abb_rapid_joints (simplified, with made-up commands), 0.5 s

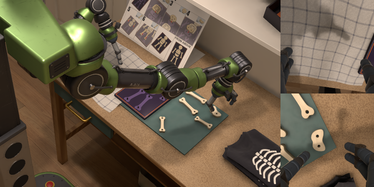R joints 15 54 30 5 -111 7, 708 -378 874, 21 -6 -98, 91 -36 22, 67, tips 0 -43 146, 12 41 147, -12 42 147. L joints -1 14 103 42 -107 113, 540 139 913, -1 0 -100, 9 -100 0, 126, tips 0 75 145, 12 -74 147, -12 -74 147. Torso joints 627. Base. Camera -484 -903 2248, 53 43 -73, 69 -72 7
T_ROB_R: MoveAbsJ [14.7,54.2,30.3,4.6,-111.5,7.2], v10, fine, tool0;
T_ROB_R: g_MoveTo 66.9;
T_ROB_R: Set_thumb [0.0,-42.6,145.6];
T_ROB_R: Set_index [11.5,41.3,146.7];
T_ROB_R: Set_middle [-11.5,41.5,146.5];
T_ROB_L: MoveAbsJ [-1.4,14.4,102.8,41.9,-106.8,112.7], v10, fine, tool0;
T_ROB_L: g_MoveTo 126.1;
T_ROB_L: Set_thumb [0.0,75.2,145.4];
T_ROB_L: Set_index [11.5,-74.1,146.5];
T_ROB_L: Set_middle [-11.5,-74.1,146.5];
Set_torso [626.8];
Set_base [0.0,0.0,0.0];

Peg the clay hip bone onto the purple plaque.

T_ROB_R: MoveAbsJ [17.4,53.9,29.9,22.6,-107.4,33.5], v150, fine, tool0;
T_ROB_R: g_MoveTo 67.5;
T_ROB_R: Set_thumb [0.0,-42.9,145.6];
T_ROB_R: Set_index [11.5,41.6,146.7];
T_ROB_R: Set_middle [-11.5,41.9,146.5];
